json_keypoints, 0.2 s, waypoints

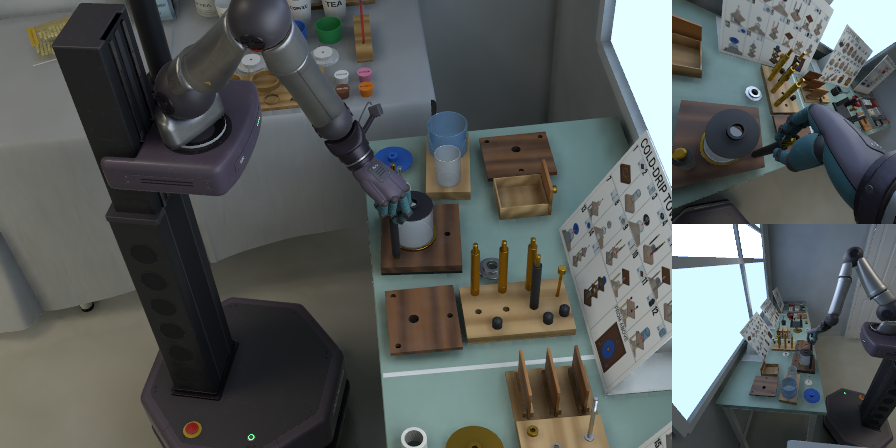R 444 -17 160, 0 0 -100, 91 -42 0, 10, tips 15 34 125, 24 59 125, 6 61 125, -10 42 58, -22 41 52. Base. Camera 726 -1293 1490, -21 66 -72, 97 20 -10
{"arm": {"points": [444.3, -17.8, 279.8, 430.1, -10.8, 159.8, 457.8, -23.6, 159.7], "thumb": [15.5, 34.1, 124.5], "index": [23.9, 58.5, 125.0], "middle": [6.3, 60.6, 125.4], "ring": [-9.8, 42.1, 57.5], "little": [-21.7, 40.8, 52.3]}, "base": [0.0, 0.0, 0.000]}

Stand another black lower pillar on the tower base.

{"arm": {"points": [444.0, -17.5, 275.6, 434.6, -12.7, 155.7, 452.8, -21.1, 155.6], "thumb": [15.5, 41.8, 122.5], "index": [23.4, 55.8, 124.2], "middle": [6.1, 56.2, 123.6], "ring": [-9.9, 42.2, 57.3], "little": [-21.4, 40.8, 52.3]}}
